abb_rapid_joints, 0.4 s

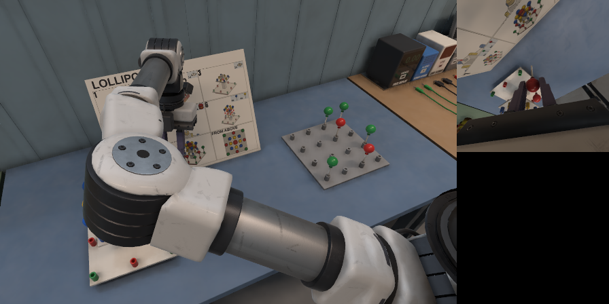R joints -48 110 100 89 72 96 7, 758 80 150, -18 19 -96, -70 -71 -1, 26. Torso joints 612. Base. Camera 299 259 636, 56 -42 -72, -61 -79 -2
MoveAbsJ [-47.8,109.8,99.9,88.7,72.2,96.2,6.7], vmax, fine, tool0;
g_MoveTo 26.3;
Set_torso [612.3];
Set_base [0.0,0.0,0.0];

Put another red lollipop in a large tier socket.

MoveAbsJ [-52.1,107.7,102.6,76.7,76.0,96.3,19.7], vmax, fine, tool0;
g_MoveTo 23.1;
Set_base [-0.1,0.0,0.0];
